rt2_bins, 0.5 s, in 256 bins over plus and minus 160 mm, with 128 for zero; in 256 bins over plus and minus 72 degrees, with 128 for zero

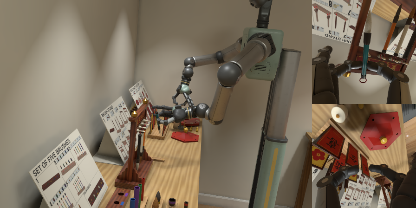R 481 -216 196, 14 35 -93, -87 49 5, 20, tips 0 -20 129, 23 103 129, 0 18 131, -23 103 129. L 547 383 270, 95 20 -24, -25 94 -22, 8, tips 0 15 129, 23 -78 145, 0 -10 130, -23 -80 145. Base. Camera 344 1899 743, 13 -96 -25, -98 -16 9

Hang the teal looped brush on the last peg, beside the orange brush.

0 128 128 128 128 128 128 214 128 128 128 128 128 128 128 128 128 128 128 128 126 142 113 152 113 121 255 128 128 128 128 128 128 128 128 128 128 128 128 128 128 128
